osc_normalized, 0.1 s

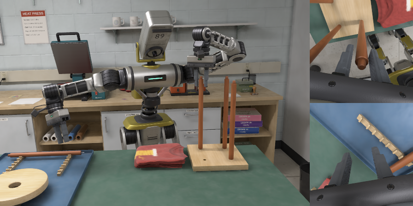R 335 -471 128, 35 14 -93, -76 -54 -36, 38. L 406 117 327, 0 0 -100, -66 -76 0, 29. Base. Camera 1479 -404 553, -93 27 -25, 29 96 -3

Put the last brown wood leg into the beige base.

[-0.107, -0.042, -0.017, 0.049, 0.016, -0.157, 0.31, 0.000, 0.000, 0.000, 0.000, 0.000, 0.000, 0.47, 0.000, 0.000, 0.000]
